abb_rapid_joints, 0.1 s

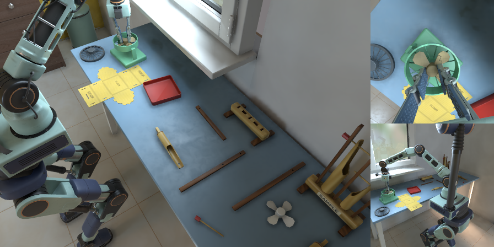R joints -11 52 34 72 -30 64 -10, 558 307 837, 1 0 -100, 84 -54 1, 25. Torso joints 264. Base. Camera 57 -796 1632, 39 49 -78, 78 -62 0
MoveAbsJ [-11.1,51.6,34.3,72.4,-29.7,64.3,-9.8], vmax, fine, tool0;
g_MoveTo 24.9;
Set_torso [263.8];
Set_base [0.0,0.0,0.0];

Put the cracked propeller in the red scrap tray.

MoveAbsJ [-11.1,51.2,34.4,71.9,-29.4,65.2,-10.1], vmax, fine, tool0;
g_MoveTo 16.4;
